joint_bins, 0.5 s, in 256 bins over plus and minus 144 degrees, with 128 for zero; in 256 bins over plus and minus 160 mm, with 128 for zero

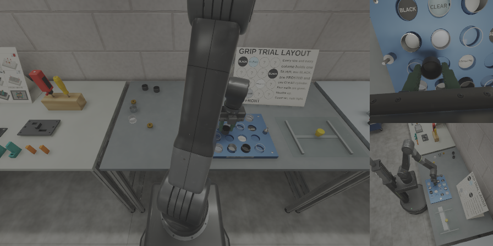R joints 20 32 107 1 41 -20, 399 -189 74, 0 1 -100, 0 -100 -1, 38. Torso joints 451. Base. Head 0 49. Camera -91 -1 670, 66 0 -75, 0 -100 0

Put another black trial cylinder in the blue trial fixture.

131 130 129 128 125 125 79 128 128 128 128 128 128
